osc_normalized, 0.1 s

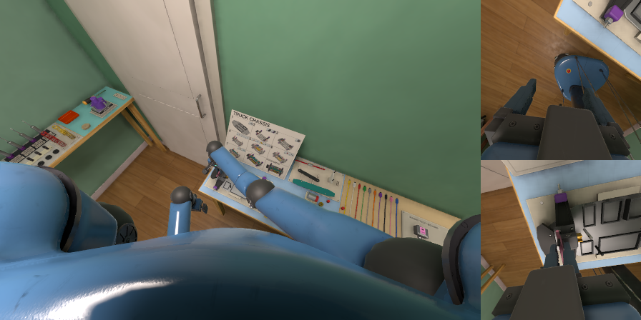R 485 168 898, 0 0 -100, -34 -94 0, 14. L 255 250 904, 0 0 -100, 0 -100 0, 94. Base. Camera 96 8 1727, 49 5 -87, 11 -99 0

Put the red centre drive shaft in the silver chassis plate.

[-0.001, -0.002, 0.080, 0.000, 0.000, 0.000, 0.71, 0.000, 0.000, 0.000, 0.000, 0.000, 0.000, -1.00, 0.000, 0.000, 0.000]
